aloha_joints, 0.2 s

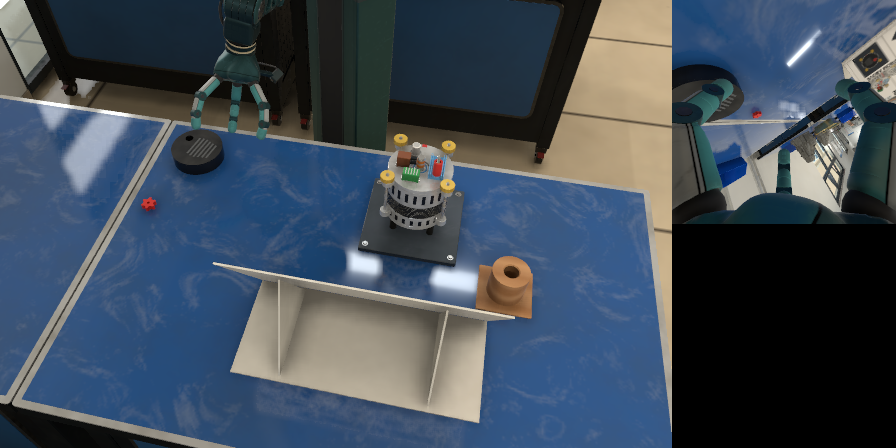R joints -48 -18 130 -12 -108 -12, 297 196 123, 50 47 -73, 31 69 65, 128, tips 0 -72 152, 63 36 152, -63 36 152. Torso joints 774. Base. Camera 614 1116 981, -33 -53 -78, -84 54 -1
[-0.834, -0.310, 2.263, -0.203, -1.886, -0.215, 0.87, 0.000, -0.072, 0.152, 0.063, 0.036, 0.152, -0.063, 0.036, 0.152, 0.774, 0.000, 0.000, 0.000]

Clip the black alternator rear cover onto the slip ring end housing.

[-0.852, -0.271, 2.179, -0.467, -1.902, -0.500, 0.87, 0.000, -0.072, 0.152, 0.063, 0.036, 0.152, -0.063, 0.036, 0.152, 0.774, 0.000, 0.000, 0.000]
